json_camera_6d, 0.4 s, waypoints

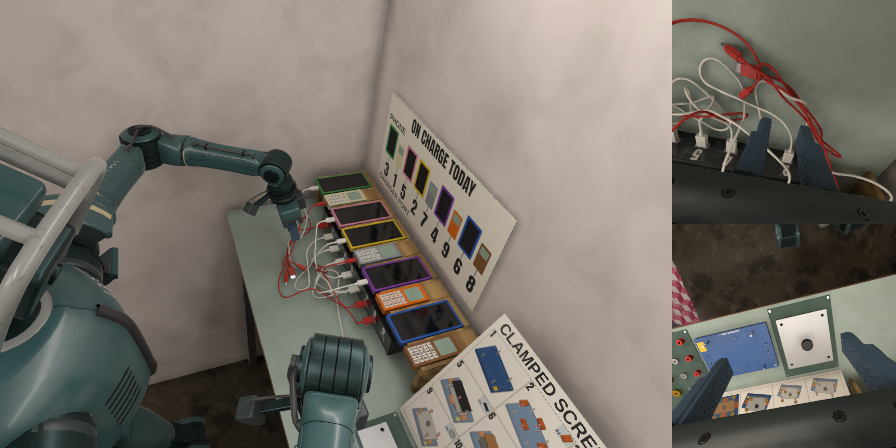R -19 294 567, -9 74 67, -33 -66 68, 110. L -109 19 1115, 11 69 72, -33 -65 68, 27. Base. Camera 866, 9 -74 -67
{"right": {"position": [-0.019, 0.294, 0.567], "rotation": [-0.940, 0.164, -0.300, -0.331, -0.655, 0.679], "gripper": 0.110}, "left": {"position": [-0.109, 0.019, 1.115], "rotation": [-0.936, 0.315, -0.157, -0.334, -0.653, 0.679], "gripper": 0.027}, "base": [0.000, 0.000, 0.000]}

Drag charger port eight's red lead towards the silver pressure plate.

{"right": {"position": [-0.019, 0.294, 0.567], "rotation": [-0.940, 0.164, -0.300, -0.331, -0.655, 0.679], "gripper": 0.110}, "left": {"position": [-0.111, 0.030, 1.083], "rotation": [-0.775, 0.517, -0.363, -0.627, -0.564, 0.537], "gripper": 0.023}, "base": [0.000, 0.000, 0.000]}
